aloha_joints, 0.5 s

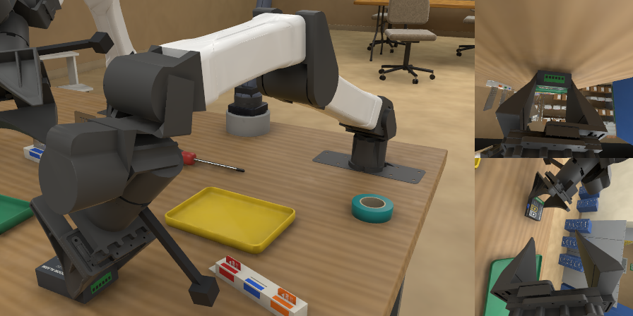R joints 23 27 87 11 67 79, 530 20 168, 54 66 -53, 40 36 85, 75. L joints 7 66 30 74 48 -79, 592 158 18, 6 -67 -74, 100 2 6, 55. Camera 886 540 350, -78 -50 -37, -54 84 0
[0.115, 1.152, 0.525, 1.284, 0.846, -1.387, 0.74, 0.409, 0.468, 1.516, 0.198, 1.168, 1.387, 1.00]

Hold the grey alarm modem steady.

[0.115, 1.154, 0.525, 1.284, 0.844, -1.390, 1.00, 0.409, 0.468, 1.516, 0.198, 1.168, 1.387, 1.00]
